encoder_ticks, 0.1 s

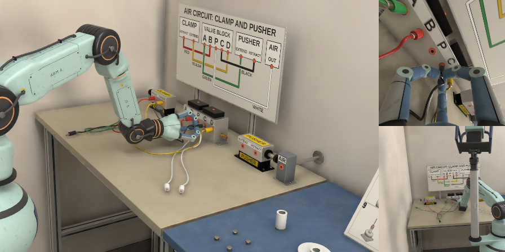R joints -21 62 88 26 -65 48, 717 194 53, 99 -4 -10, 2 -87 49, 8, tips 0 -12 133, 9 5 132, -11 7 133. Torso joints 278. Base. Camera -275 -1205 671, 53 78 -34, 83 -55 4
1804,2752,3050,2346,1314,2593,8,0,-12,133,9,5,132,-11,7,133,278,0,0,2048

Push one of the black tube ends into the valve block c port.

1807,2765,3031,2341,1308,2593,0,0,-3,127,-2,-1,124,2,-1,124,278,0,0,2048
